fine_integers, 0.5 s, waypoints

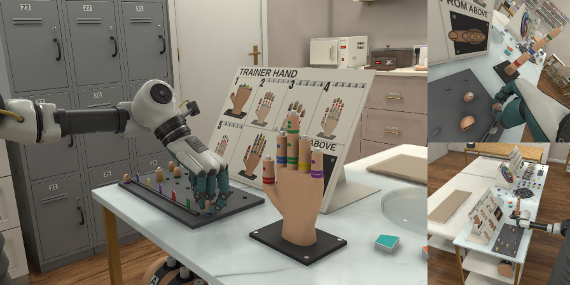R 465 -378 31, 0 0 -100, 35 -94 0, 11, tips 15 33 124, 23 58 125, 7 60 125, -10 40 62, -21 40 56. Base. Camera 44 -962 331, 58 78 -24, 79 -61 -5
46462,-37810,3096,-30898,-5574,-3,1054,1472,3328,12385,2350,5796,12542,666,5969,12521,-982,3992,6241,-2085,3956,5619,0,0,0

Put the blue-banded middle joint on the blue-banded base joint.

46445,-37827,5755,-30898,-5574,-5,0,1573,4402,12039,2236,5239,12347,568,5451,12329,-976,4034,5813,-2110,4039,5255,2,-1,1
